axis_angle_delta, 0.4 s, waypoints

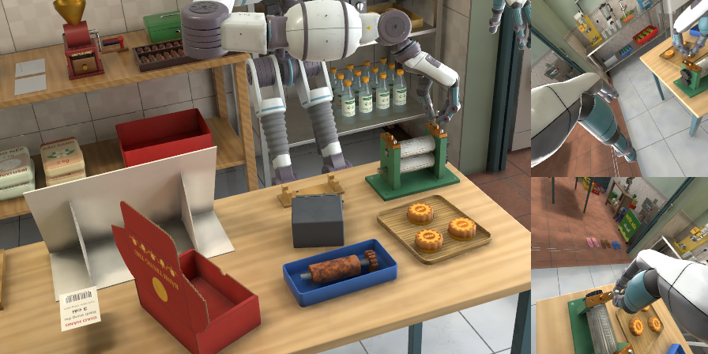R 701 114 198, 1 -1 -100, 70 71 0, 4, tips 22 44 153, 30 67 154, 5 69 155. L 545 423 299, 0 0 -100, -100 0 0, 119, tips 21 14 152, 30 -130 154, 6 -130 154. Base. Camera 2026 -712 959, -83 23 -51, 31 95 -9

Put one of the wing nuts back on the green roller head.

right position: 0.0 1.7 -1.0; rotation: 0.07 0.06 1.00 2.3; gripper: 0.0; thumb: 0.1 1.0 -0.2; index: 0.0 -0.4 -0.1; middle: 0.1 -0.5 -0.2
left position: 0.0 0.0 0.1; rotation: -0.52 -0.84 -0.15 0.1
base: -0.1 0.1 0.0
